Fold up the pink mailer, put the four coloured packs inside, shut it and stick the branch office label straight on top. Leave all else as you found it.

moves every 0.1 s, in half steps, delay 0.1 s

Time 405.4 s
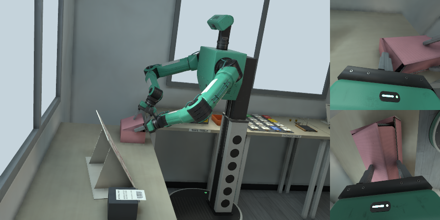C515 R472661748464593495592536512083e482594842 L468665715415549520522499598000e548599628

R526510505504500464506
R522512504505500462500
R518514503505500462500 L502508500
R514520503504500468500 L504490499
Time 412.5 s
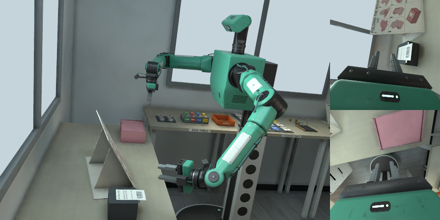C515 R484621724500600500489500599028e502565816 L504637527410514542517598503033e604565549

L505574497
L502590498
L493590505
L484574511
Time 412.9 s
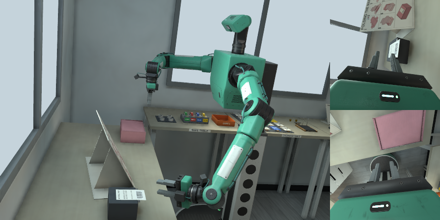C515 R484621724500600500489500599028e501565816 L504655526411514542517598503033e594575551

L483548513
L490522508
L497506504
L499502504
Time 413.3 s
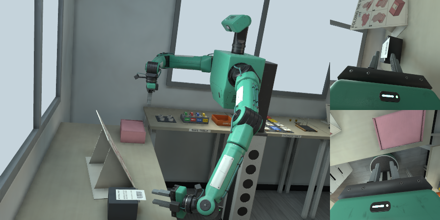C515 R484621724500600500489500599028e502565816 L501664527411514542517598503033e586586555

hold
hold
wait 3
L502494502
hold
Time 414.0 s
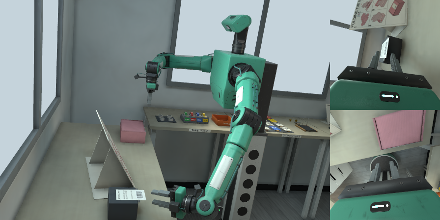C515 R484621724500600500489500599028e502565816 L501665528410514542517598503033e586586555

hold
hold
L488498508
L475500516500500500497
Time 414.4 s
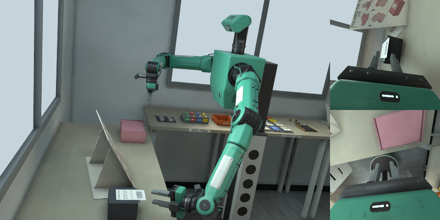C515 R484621724500600500489500599028e502565816 L500665528410515542517598503033e585587555

L466500520
L464502520500500500496
L466502520
L472500517
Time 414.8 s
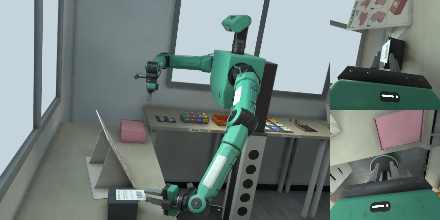C515 R484621724500600500489500599028e502565816 L492666531411514542517598503026e582588556

L486498510
hold
hold
L504498503500500500474
hold
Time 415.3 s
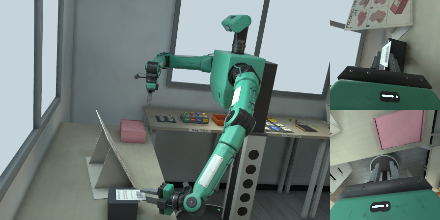C515 R484621724500600500489500599028e501565816 L490666533410514542517598503026e580589557

L502496502
hold
hold
hold
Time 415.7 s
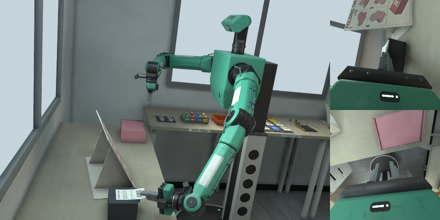C515 R484621724500600500489500599028e502565816 L490666533411515542518598503000e580589557

L509498504
L517496505
L527490507
L530480505
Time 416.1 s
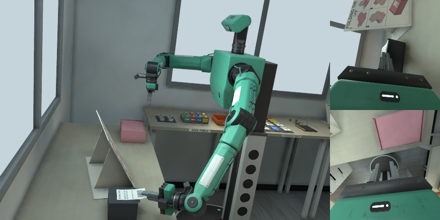C515 R484621724500600500489500599028e501565816 L491666533411515542518598503000e582588556

L538460501
L545440496
L553422487
L557416488
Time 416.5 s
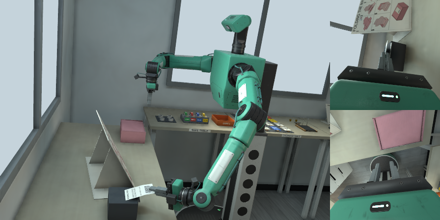C515 R484621724500600500489500599028e502565816 L500656533410515542518598503000e595574551

L545424518
L528440556
L505468586
L490490602
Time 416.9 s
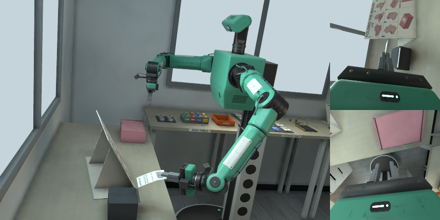C515 R484621724500600500489500599028e502565816 L508643537410514542517598503000e607564549

L482500609500502502500
L483502607
L482502609
L482500609
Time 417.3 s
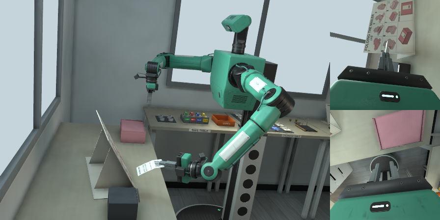C515 R484621724500600500489500599028e501565816 L504643562410514542517599503000e610562549

L483500607
L483500607
L482500609
L483500607500502500500e465516500
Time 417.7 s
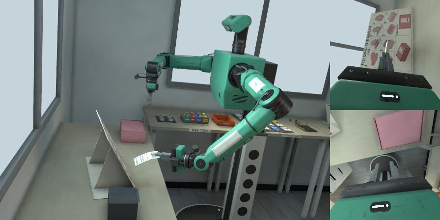C515 R484621724500600500489500599028e501565816 L500643585410514542517599503000e607565549

L482502609
L480500608
L482502609
L483500607
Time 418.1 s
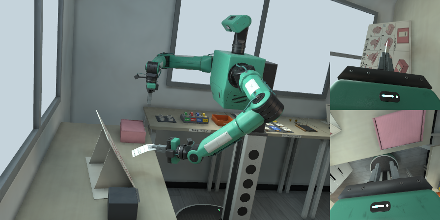C515 R484621724500600500489500599028e501565816 L495644608411514543517598503000e598570550

L483500607
L483502607
L482502609e433542520
L482500609498502500500e428544528
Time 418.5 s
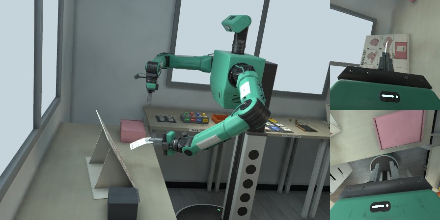C515 R484621724500600500489500599028e501565816 L491645628411514543517598503000e589577552

L480500608e427546531
R499500504500502500500 L483502607e428550538
R490504512500514500500 L483500607e425548543
R477512524500526500500 L484500609e422548551
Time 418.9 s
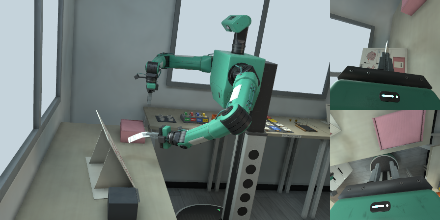C515 R483622724500600500491500600028e502565816 L486645653411514544517598502000e570590561

R470518531498534500500 L482500609e423546557
R466518532498538500500 L483500607e426544562
R466518532498538500500 L483502607e429544568
R468518533498538500500 L483502607e432542573
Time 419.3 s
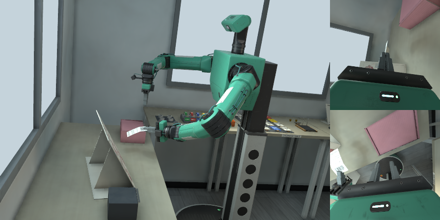C515 R477625730500600500513500599028e503567819 L482646674411514544517599502000e557597570

R468516531500538500500 L483500605500502500500e435538578
R466516530500538500500 L483500607e438536582
R466518530498538500500 L483502605e444534585
R466518532498538500500 L483502605e447530590
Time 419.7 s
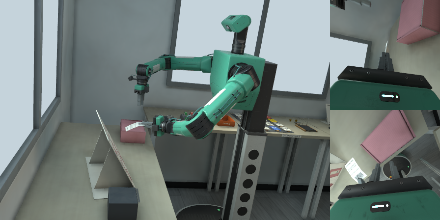C515 R469629736501600499541501591028e506569823 L478646697412514545517599502000e543606587

R466518532500538498500 L483502607e453528593
R466516530500536498500 L483500605e458526594
R466518528500538500500 L483500605e462522597
R468518529500538500500 L483502603e468518596
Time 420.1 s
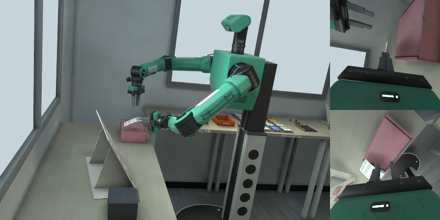C515 R461633743502600498565501576028e507571825 L474647720412514545517599502000e533612607

R466516530498538500500 L485504603502502498500e474516599
R466516530498538500500 L487508595e481514592
R466516528500538500500 L491520563500500500500
R467516526500538500500 L496532532
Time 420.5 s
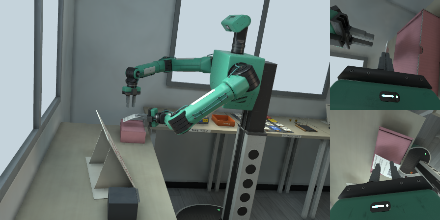C515 R453638750502600496584501554028e508573826 L469649742412514546517598503000e527616628

R467516526500536500500 L501524508
R467516526500536500500
R469516527500536500500
R473514524500532500500
